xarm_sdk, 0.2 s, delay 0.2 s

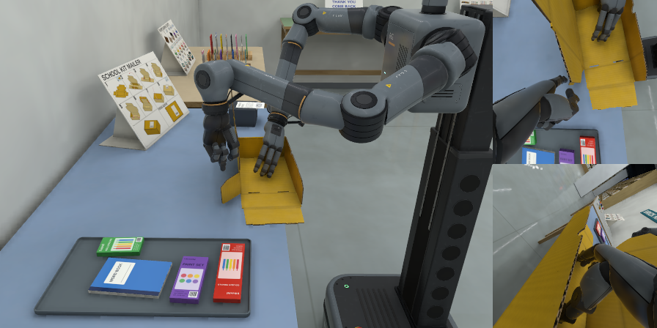R 495 -2 868, 38 3 -93, 1 100 4, 96, tips 17 -10 122, 29 105 124, 6 107 125, -18 107 121. L 590 281 1008, -37 57 -73, -39 62 68, 0, tips 37 -82 87, 33 -143 96, 6 -40 65, -13 -38 60. Base. Camera 547 1212 1470, 1 -90 -44, -100 -1 0
right.set_servo_cartesian([494.9, -2.3, 868.0, 177.8, 22.1, 178.3])
right.set_gripper_position(850)
right.move_thumb(17.1, -10.0, 121.8)
right.move_index(29.0, 105.4, 123.7)
right.move_middle(5.6, 106.9, 124.8)
right.move_ring(-17.9, 106.5, 121.4)
left.set_servo_cartesian([589.6, 281.2, 1007.8, 136.8, -0.4, -147.6])
left.set_gripper_position(0)
left.move_thumb(36.6, -81.7, 87.0)
left.move_index(33.3, -142.6, 96.4)
left.move_middle(5.6, -40.1, 64.6)
left.move_ring(-13.0, -37.7, 59.5)
base.move(0.0, 0.0, 0.0)

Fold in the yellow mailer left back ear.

right.set_servo_cartesian([495.2, -3.0, 863.5, 177.0, 21.9, 178.2])
right.move_thumb(19.4, -8.0, 121.7)
right.move_index(29.2, 106.1, 123.9)
right.move_middle(5.6, 107.1, 124.7)
right.move_ring(-17.9, 106.5, 121.5)
left.set_servo_cartesian([598.1, 267.6, 956.3, 136.0, -0.2, -147.7])
left.move_thumb(36.4, -82.0, 87.0)
left.move_index(33.4, -142.6, 96.0)
left.move_middle(5.6, -39.7, 64.8)
left.move_ring(-12.8, -37.8, 59.6)
base.move(0.0, -0.1, 0.0)
